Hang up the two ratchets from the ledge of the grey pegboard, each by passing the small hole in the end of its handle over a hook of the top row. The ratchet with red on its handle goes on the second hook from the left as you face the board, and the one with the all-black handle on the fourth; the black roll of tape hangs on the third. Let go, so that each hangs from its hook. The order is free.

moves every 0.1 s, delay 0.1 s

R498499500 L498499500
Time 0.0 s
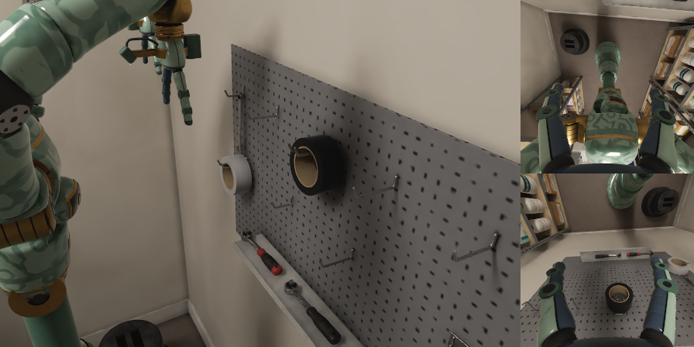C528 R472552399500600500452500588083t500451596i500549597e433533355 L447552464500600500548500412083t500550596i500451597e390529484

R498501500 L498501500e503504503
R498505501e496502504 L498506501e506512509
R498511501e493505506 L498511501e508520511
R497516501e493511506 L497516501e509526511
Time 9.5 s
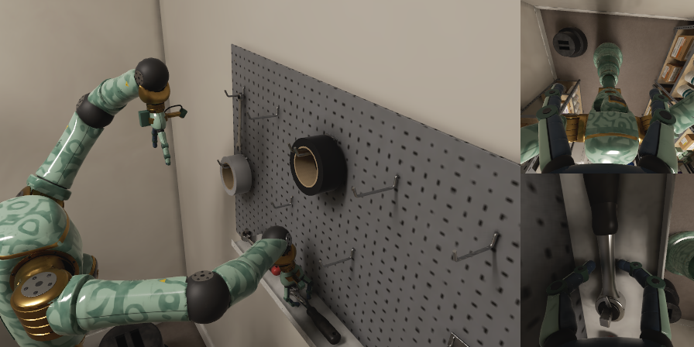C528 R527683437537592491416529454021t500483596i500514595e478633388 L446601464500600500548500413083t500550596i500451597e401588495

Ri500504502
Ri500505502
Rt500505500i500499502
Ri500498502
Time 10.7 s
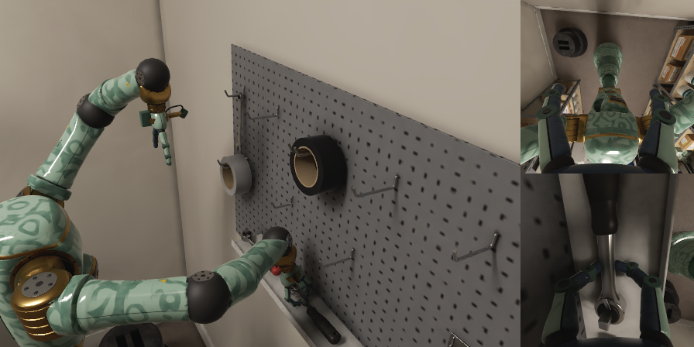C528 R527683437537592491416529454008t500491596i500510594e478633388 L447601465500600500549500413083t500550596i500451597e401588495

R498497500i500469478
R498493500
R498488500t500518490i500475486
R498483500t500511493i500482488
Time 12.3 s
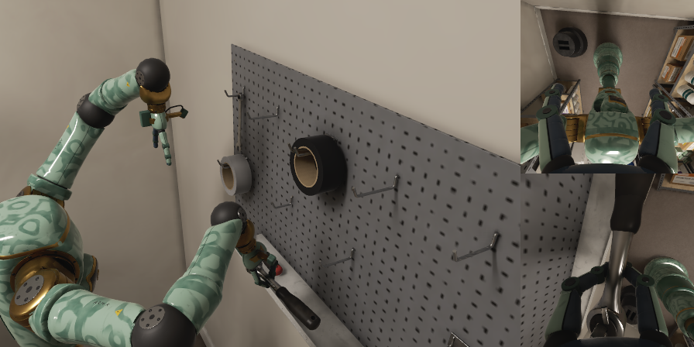C528 R508648416550587503444535424000t500502591i500505595e468620356 L447601464500600500549500413083t500550596i500451597e401588495

R497477484497482495500t500515489
R497476483497483495500
R498475483498483495500
R497475483498483495500
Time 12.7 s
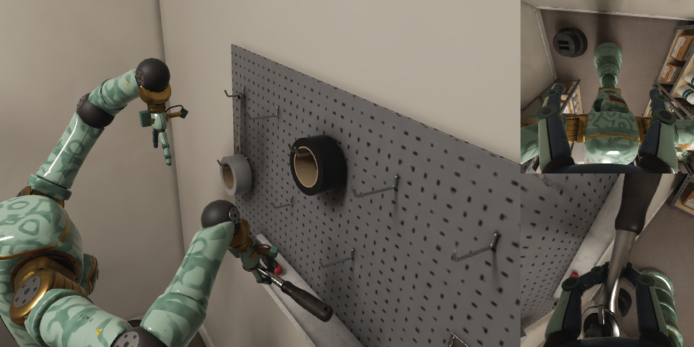C528 R508638408554583514469535412000t500502591i500505595e463621348 L447601464500600500548500413083t500550596i500451597e401588495

R496473482497483494500
R496471482497483494500
R496469481497483495500
R495466479497483495500
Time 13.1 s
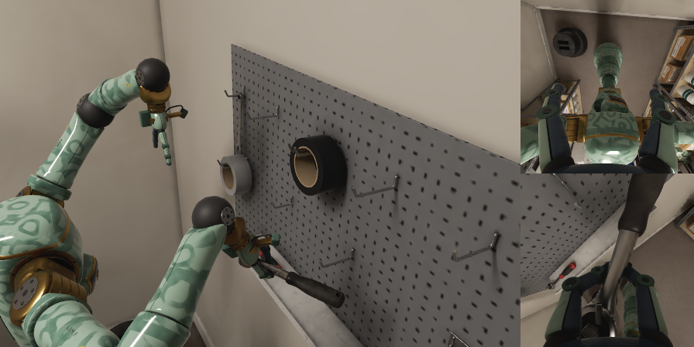C528 R508627401555579526496534406000t500502591i500505595e458623341 L447601464500600500548500413083t500550596i500451597e401588495

R494463478498482495500
R493460477498482495500
R492457476497484495500e495487500
R491455476497485495500
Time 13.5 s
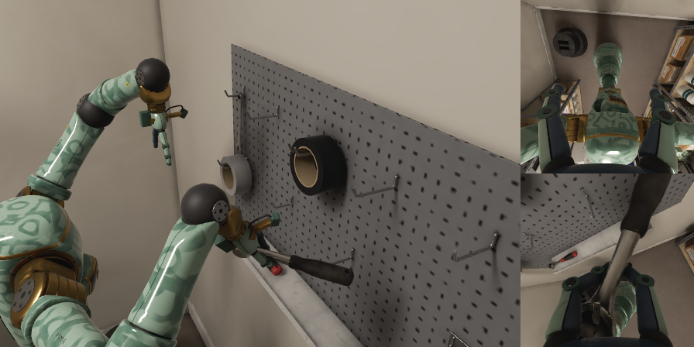C528 R506611391553576538523530407000t500502591i500505595e455622339 L447601464500600500548500413083t500550596i500451597e401588495

R491455476498486495500
R492457479498486496500
R499465485498488497500
R508476495499492497500
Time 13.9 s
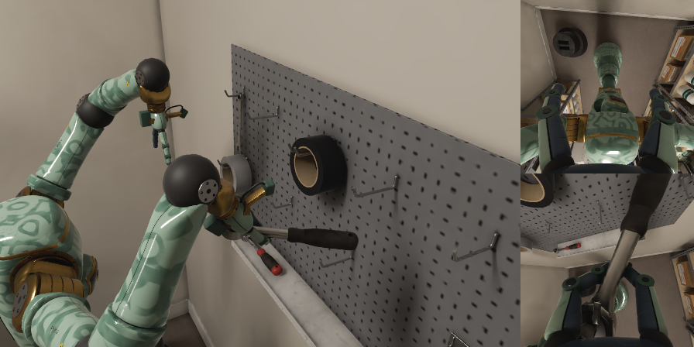C528 R504592381549574546543525414000t500502591i500505595e454615341 L447601464500600500549500413083t500550596i500451597e401588495

R513487503499496498500
R513496507
R509500506i500470472
R503500503
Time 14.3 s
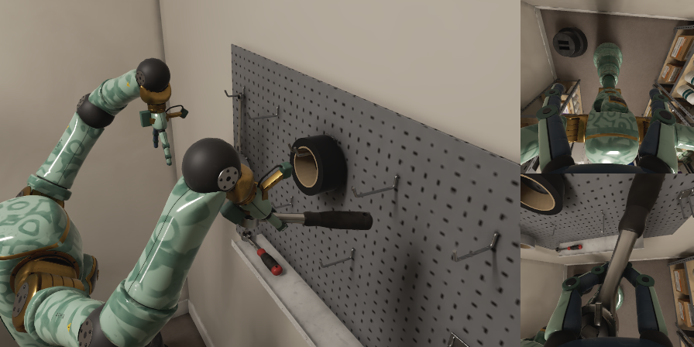C528 R510588382548574548549524416000t500502591i500505595e457609347 L447601464500600500549500413083t500550596i500451597e401588495

hold
hold
hold
hold
